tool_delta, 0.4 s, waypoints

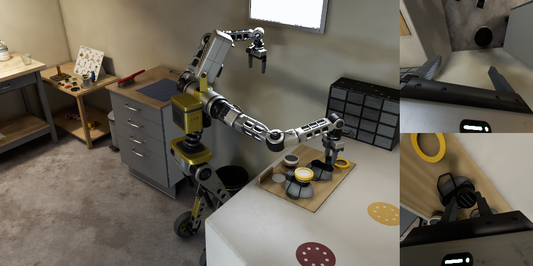R 599 1039 1500, 0 100 0, 30 0 -95, 41. L 312 788 2107, 0 100 0, -51 0 86, 110. Base. Camera 1160, -2 50 86, 100 4 0

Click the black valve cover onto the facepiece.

R500500510500499501490 L500501500
